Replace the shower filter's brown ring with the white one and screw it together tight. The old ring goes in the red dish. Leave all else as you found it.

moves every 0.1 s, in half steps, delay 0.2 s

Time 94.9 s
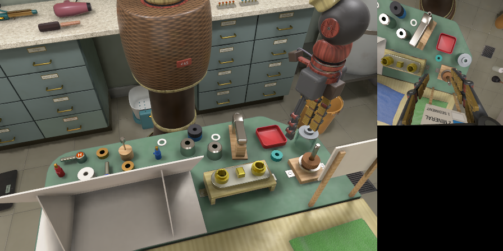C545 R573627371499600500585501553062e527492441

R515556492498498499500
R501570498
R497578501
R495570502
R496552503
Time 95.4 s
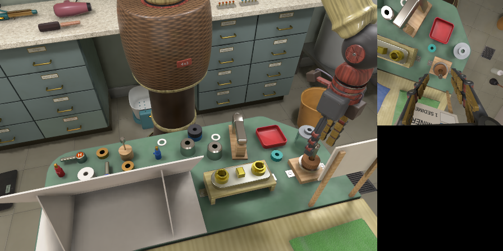C545 R583639367499600500582501558062e534505436

R497526501
R496510503
hold
hold
R497496501501498498479
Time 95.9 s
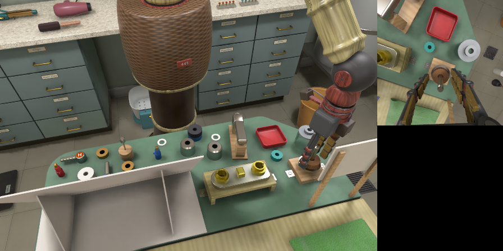C545 R582651367499600500582501558062e536513434

R497496501
R497496501500500500500
hold
hold
hold
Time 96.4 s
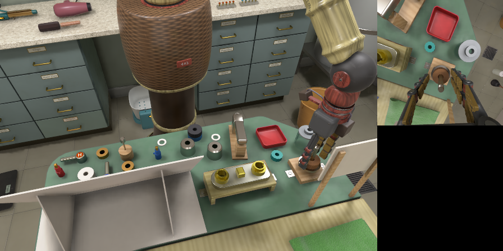C545 R582651367500600500581500558059e536513433

hold
hold
R495496502500500500496
hold
hold
hold
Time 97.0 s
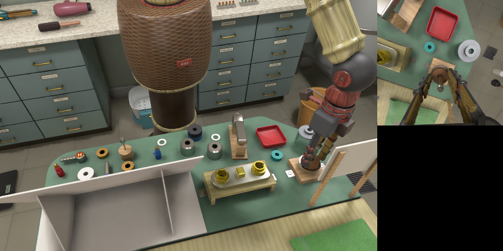C545 R583651367500600500581500558044e536513433

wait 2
R496480503
R496462503
R496434503
R495416502
R495406502
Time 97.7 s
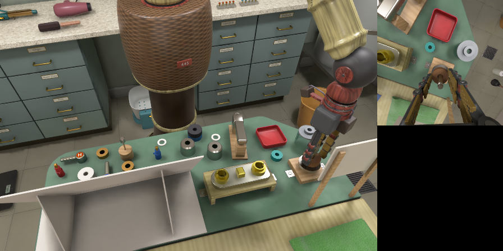C545 R583649367500600500581500558044e535511434

R495404502
R492420507500502500500
R488438516500506500500
R478464536500512500500
R467482553502520501500
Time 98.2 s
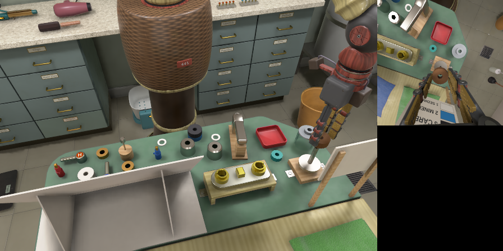C545 R582629367500600499582500558044e532497439

R454496576502528501500
R446502587503532499500
R444510593501534498500
R445522586500532500500
R454542571502526501500
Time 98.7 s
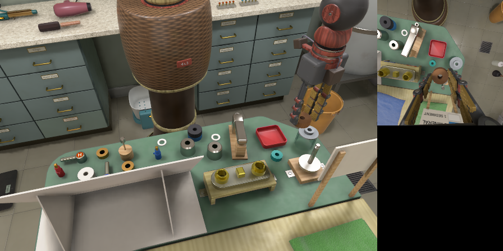C545 R572625384500600500592500539044e527485447

R467556553502520501500
R480572532502514501500
R487578518
R493566510
R496544505
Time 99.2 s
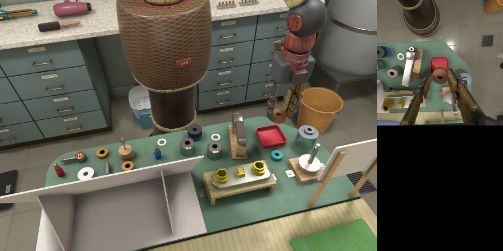C545 R564639398499600500598500521044e525484451

R496518503
R496504503
hold
hold
hold
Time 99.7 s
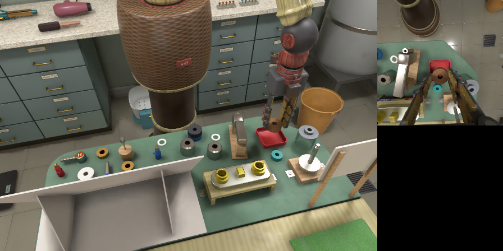C545 R563647399500600500598500521044e528491447

hold
hold
R497496501
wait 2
R497514501500502500500
R496532500
R495550502
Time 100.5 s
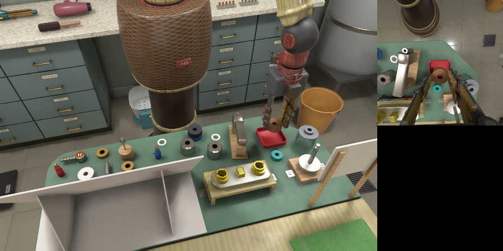C545 R564647399500600500598500521044e528491447

R497552501
R496544503
R496530503
R497512501
hold
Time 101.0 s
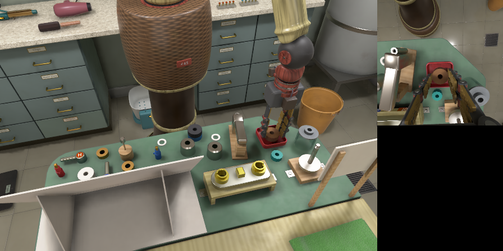C545 R563659399499600500598501520044e531499443

hold
R496502503501500498510
R496502503501500498505
hold
hold
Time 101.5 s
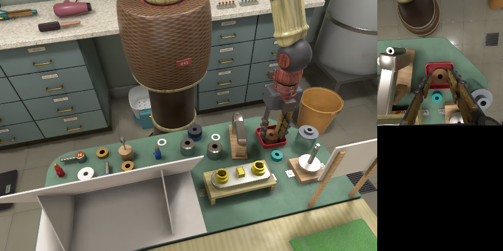C545 R563660399500600500598500520044e531501443

hold
hold
hold
hold
hold
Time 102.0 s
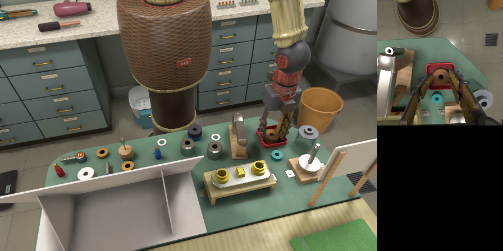C545 R563661399500600500598500520050e531501443

hold
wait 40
R497488501
R497470501
R497442501
R493412501
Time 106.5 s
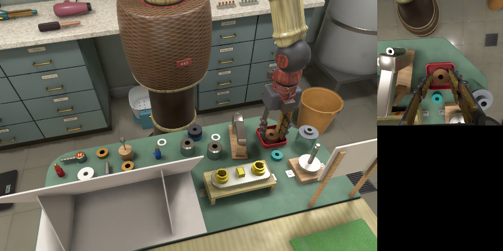C545 R563660399500600500598500520049e531501443

R483398498500498500513
R467402495500494500500
R444424488502488501500
R422444482502482501500
R402464477501478503500
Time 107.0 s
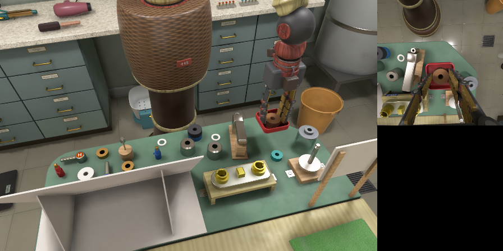C545 R559639398501600500597500523049e524486449

R389480477499474502500
R383492476499474502500
R381496475500474500500
R381496475499472502500
R381498475499472502500
